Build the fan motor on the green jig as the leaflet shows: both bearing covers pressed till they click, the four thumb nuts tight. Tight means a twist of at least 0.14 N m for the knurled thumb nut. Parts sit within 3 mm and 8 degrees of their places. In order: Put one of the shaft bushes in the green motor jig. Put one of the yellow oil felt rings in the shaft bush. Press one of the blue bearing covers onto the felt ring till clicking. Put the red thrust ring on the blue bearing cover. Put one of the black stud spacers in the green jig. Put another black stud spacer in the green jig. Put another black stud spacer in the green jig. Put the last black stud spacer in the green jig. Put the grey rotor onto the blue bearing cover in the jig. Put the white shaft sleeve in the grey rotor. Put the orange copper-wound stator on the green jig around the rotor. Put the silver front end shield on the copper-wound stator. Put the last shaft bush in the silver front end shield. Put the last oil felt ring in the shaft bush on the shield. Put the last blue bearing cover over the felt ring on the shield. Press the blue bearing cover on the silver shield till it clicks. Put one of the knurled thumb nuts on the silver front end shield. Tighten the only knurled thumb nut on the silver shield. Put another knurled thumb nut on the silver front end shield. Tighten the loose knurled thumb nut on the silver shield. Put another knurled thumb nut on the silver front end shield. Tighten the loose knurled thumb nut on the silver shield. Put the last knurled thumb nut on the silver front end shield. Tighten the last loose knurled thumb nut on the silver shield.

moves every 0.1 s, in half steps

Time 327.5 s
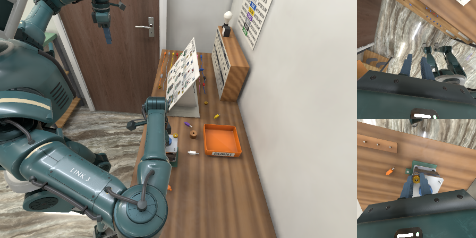C546 R490644347500600500472500596018e490585272 L424593459500600500523500403024e356562481

R500500498500612500500
R500500498500612502500
R500500498500612502500
R500500498500612500500e500496498
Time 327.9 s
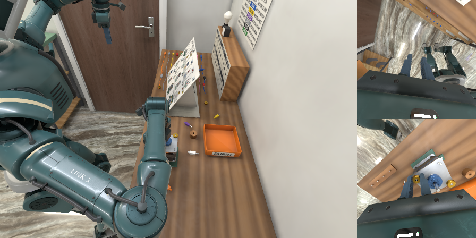C546 R490644347500600500552500585018e490586272 L424593459500600500523500403024e356562481

R500500498500612500500
R500500498500610500500
R500500498500610502500
R500500498500612502500
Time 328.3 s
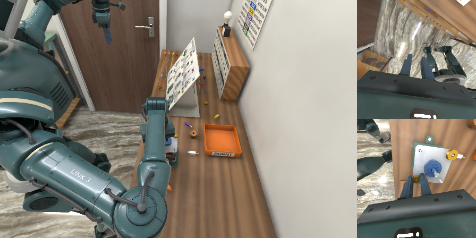C546 R490644347500600500598500520018e490586271 L424593459500600500523500403024e356562481

R500500498500612502500
R498500498498612500500e502496500
R498500498498612500500
R498500498500612502500
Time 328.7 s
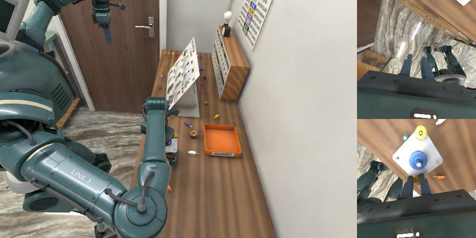C546 R490644347500600500581500442018e490587271 L424593459500600500523500403024e357563481

R498500498500612502500
R498500498500612502500
R498500498500612502500
R498500498500610502500
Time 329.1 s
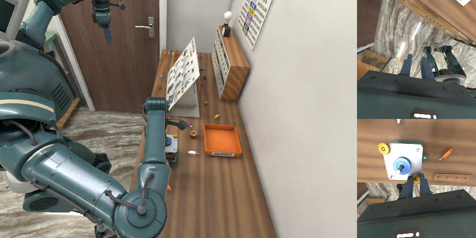C546 R490644347500600500512500401018e489588271 L424593459500600500523500403024e357563481

R498500500500610502500e500498502
R498500500500612502500
R498500500500612502500
R498500500500612502500
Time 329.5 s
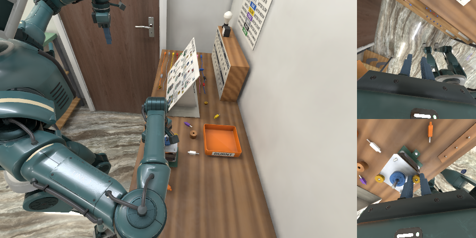C546 R490644347500600500436501423018e489588271 L424593459500600500523500403024e356562481

R498500500500612502500
R498500500500604502500
R498500498500566502500e500496500
hold
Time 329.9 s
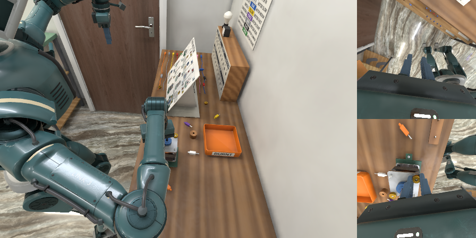C546 R490644347501600500404501473018e489589271 L424593459500600500523500403024e356562481

hold
hold
R498500500500488502515
R498500500498470502507
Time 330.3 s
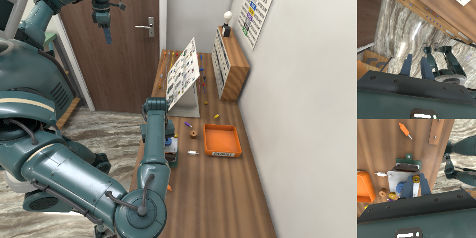C546 R490644347500600500405500468022e489589271 L424593459500600500523500403024e356562481

R498500498500436500500
R500500500500406498500
R500500500500392498500
R500500500500390500500
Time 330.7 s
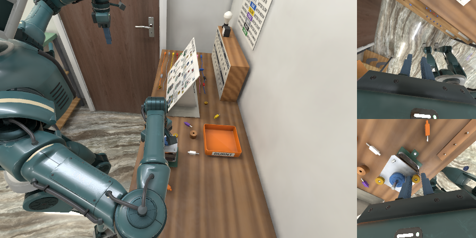C546 R490644347500600500446500416025e489589272 L424593459500600500523500403024e356562481

R502500498500388500500
R502500500500388500500e502488502
R500500500500388498500
R500498500500390498500
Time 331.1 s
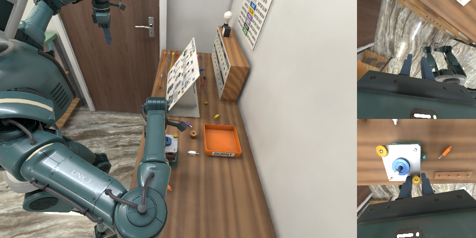C546 R490644346500600500526500403025e490587272 L424593459500600500523500403024e356563481

R500500498500390500500
R500500500500388500500
R500500500500388500500
R500500500500388500500
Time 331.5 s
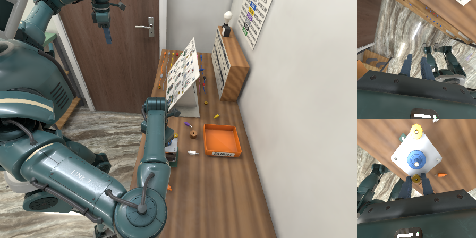C546 R490644346500600500588500453025e490587271 L424593459500600500523500403024e356563481

R500500500500388500500e500494496
R500500500502388498500
R502500500502390498500
R500500500500390500500
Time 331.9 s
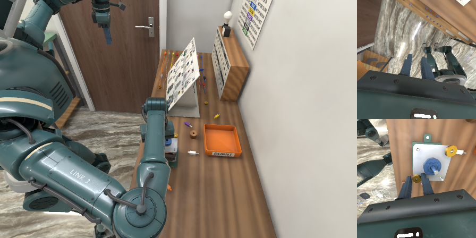C546 R490644346500600500597500523025e489587271 L424593459500600500523500403024e356562481

R500500500498388500500
R500500500500388498500e502490504
R500500500500388498500
R500498500500388500500
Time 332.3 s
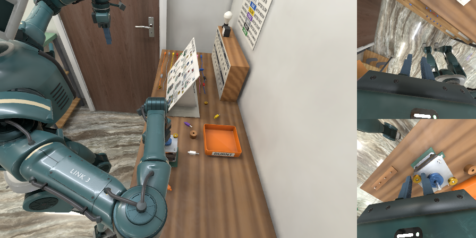C546 R490644346500600500540500592025e490585271 L424593459500600500523500403024e356563481

R500500502500388500500
R502502502500390500500
R500500500500390500500
R500500500500388498500e500494500
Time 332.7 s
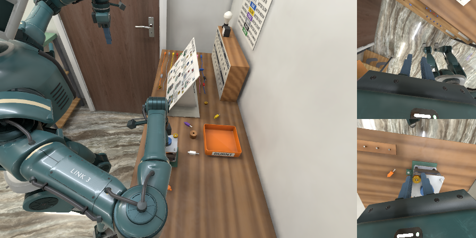C546 R490644346500600500461500592025e490585272 L424593459500600500523500403024e356563481

R500500500500388498500
R500500500500388500500
R498500500500388500500
R500500500500396498500
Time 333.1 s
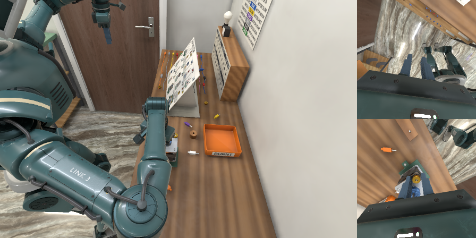C546 R490644347500600500410500543025e490585272 L424593459500600500523500403024e356562481

R500500500500434498500
hold
hold
hold
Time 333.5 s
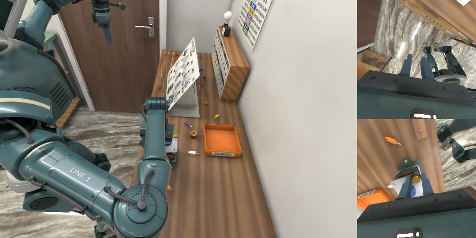C546 R490644347500600500401500515025e490585272 L424593459500600500523500403024e356562481

R500500500500512500483
R500500500500528500500e500496502
R500500500500562502500
R500500500500594502500
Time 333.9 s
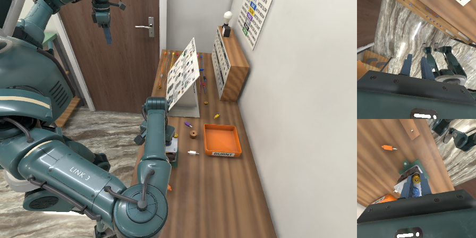C546 R490644347500600500411500546019e490584272 L424593459500600500523500403024e356562481

R500500500500608502500
R500500500500610502500e500500498
R500500500500612502500
R500500498500612502500
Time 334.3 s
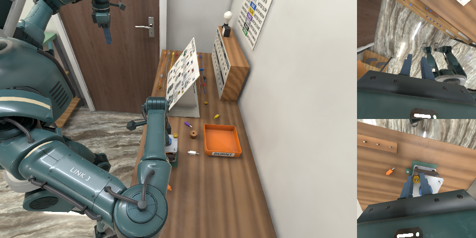C546 R490644347500600500463500593018e490585272 L424593459500600500523500403024e356562481

R500500498500612500500
R500500498500612500500e500500498
R500500498500612500500
R500500498500612502500
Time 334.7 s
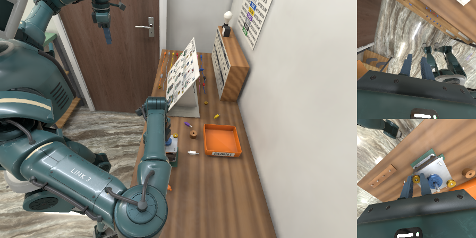C546 R490644347500600500552500585018e490586272 L424593459500600500523500403024e356563481

R500500498500612502500
R500500498500612500500e500496500
R500500498500612500500
R500500498500610500500
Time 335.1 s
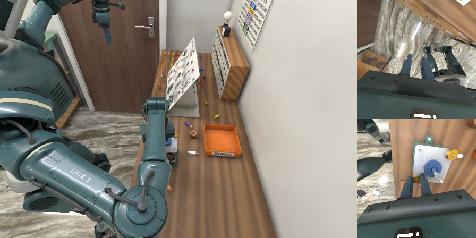C546 R490644347500600500598500520018e490586272 L424593459500600500523500403024e356562481

R500500498500610500500
R498500498500612502500
R498500498500612502500
R498500498500612502500e500496500
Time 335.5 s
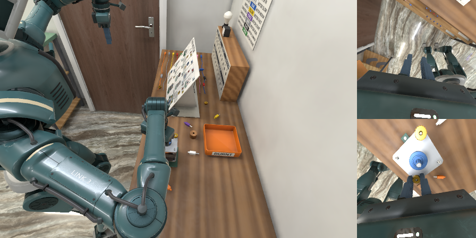C546 R490644347500600500581500442018e489588271 L424593459500600500523500403024e356562481

R498500498500612502500
R498500498500612502500
R498500498500610502500
R498500498500610502500
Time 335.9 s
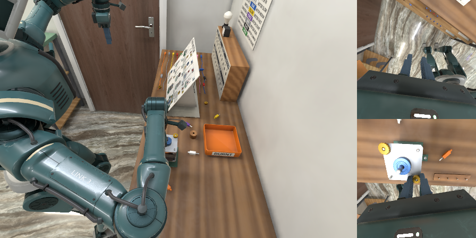C546 R490644347501600500513500401018e489588271 L424593459500600500523500403024e356562481

R498500498500612502500
R498500500500612502500
R498500500500612502500e500502498
R498500500500612502500
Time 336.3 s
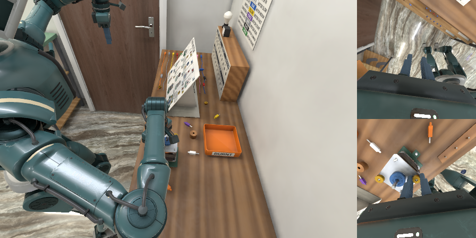C546 R490644347501600500436500423018e489589272 L424593459500600500523500403024e356562481

R498500500500612502500
R498500500500604502500e500502498
R498500500500566502500
hold
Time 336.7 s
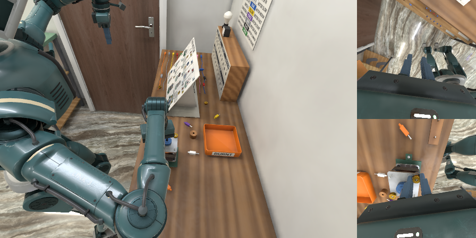C546 R490644347500600500404500473018e489589272 L424593459500600500523500403024e356562481

hold
hold
R498500500500488500514
R498500500500470500506
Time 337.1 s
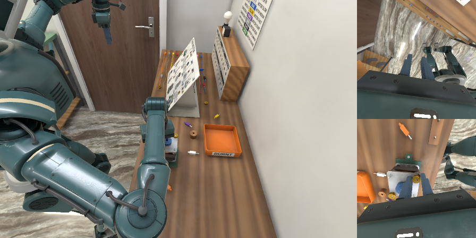C546 R490644347500600500405500468027e489589272 L424593459500600500523500403024e356562481

R500500500500436500500
R500500500500406500500
R500500500500392500500
R500500498500390500500e500492496
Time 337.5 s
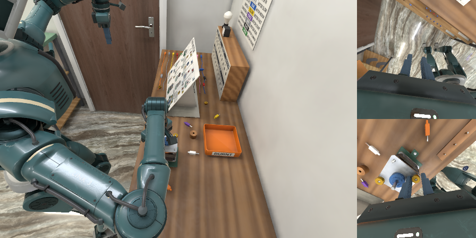C546 R490644347500600500447500415024e489589272 L424593459500600500523500403024e356562481

R502500498500388498500
R502500500500388498500
R500500500500388500500
R500500500500390500500
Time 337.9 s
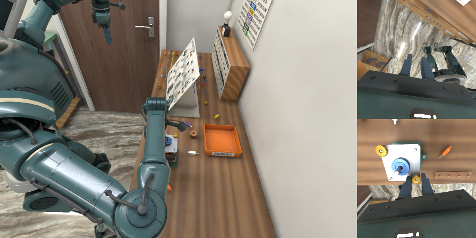C546 R490644346500600500526500403024e489588272 L424593459500600500523500403024e356562481

R500500500500390500500e502488498
R500500500500388498500
R500498500500388498500
R500500498500388500500
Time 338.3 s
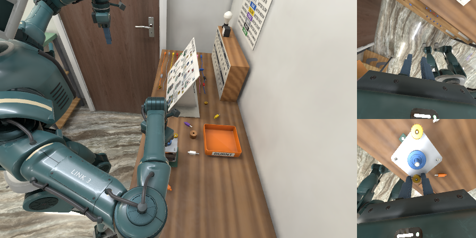C546 R490644346500600500588499453024e490587272 L424593459500600500523500403024e356563481

R502500500500388500500
R502500500500390500500
R500500500500390500500
R500500500500388500500e500494500
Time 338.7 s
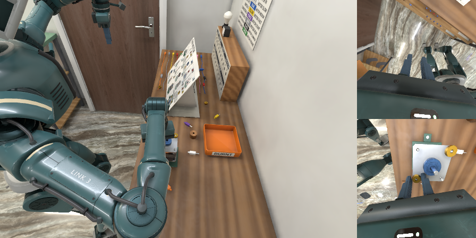C546 R490644346500600500595500533024e490587271 L424593459500600500523500403024e356563481

R500500500500388500500
R500500502500388498500
R500500500500388500500
R500500500500388500500
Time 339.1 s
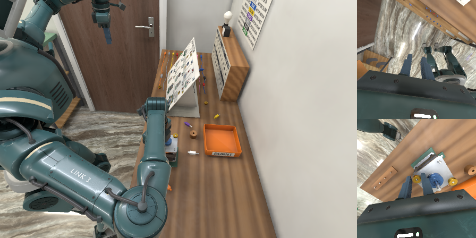C546 R490644346500600500549500587024e490586272 L424593459500600500523500403024e356562481

R500500500500390500500e502490500
R500500500500390500500
R500498502500388500500
R500498500500388498500
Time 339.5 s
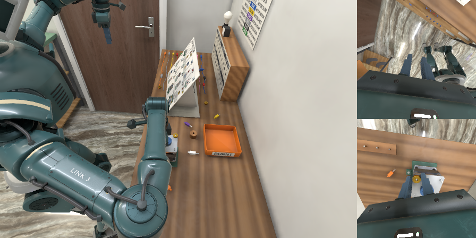C546 R490644347500600500460500592024e490585272 L424593459500600500523500403024e357563481

R500502500500388498500
R500500500500390500500
R500500502500390500500e500494500
R500500500500396500500
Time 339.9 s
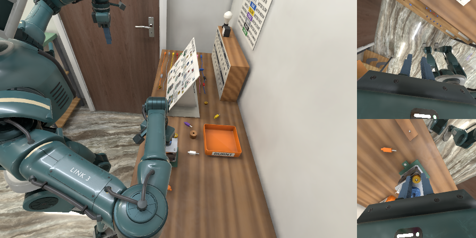C546 R490644347500600500406500534024e490585272 L424593459500600500523500403024e356562481

R500502500500434500500
R498502500500476500500
hold
hold
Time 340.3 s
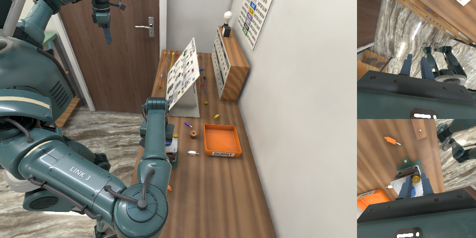C546 R490644347500600500401500515024e490584272 L424593459500600500523500403024e356562481

R500500498500512500483
R502500500500528500500
R500500500500560500500
R500500500500590500500
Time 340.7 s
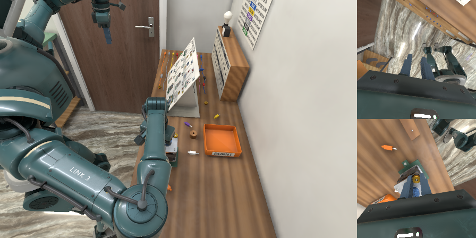C546 R490644347500600500411500545018e490585272 L424593459500600500523500403024e356562481

R500500500500604502500
R500500500500608502500
R500500500500608502500e500500498
R500500498500608502500
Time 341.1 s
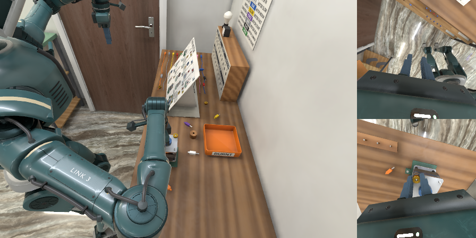C546 R490644347500600500469500595018e490586272 L424593459500600500523500403024e356562481

R500500498500608500500
R500500498500608500500
R500500498500608500500
R500500498500608502500e500496500
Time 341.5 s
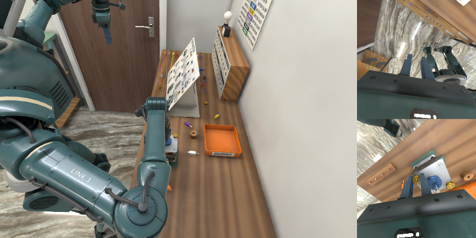C546 R490644347500600500547500588018e490587272 L424593459500600500523500403024e356562481

R500500498500608502500
R500500498500608500500
R500500498500608500500
R500500498500608500500
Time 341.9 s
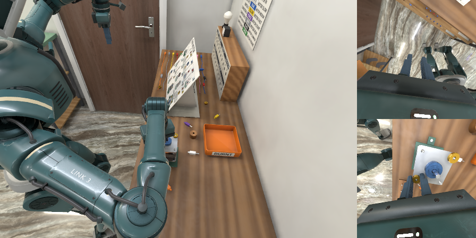C546 R490644347500600500593500538018e490587272 L424593459500600500523500403024e356562481

R498500498500608502500
R498500498500608502500
R498500498500608502500e500498500
R498500498500608502500
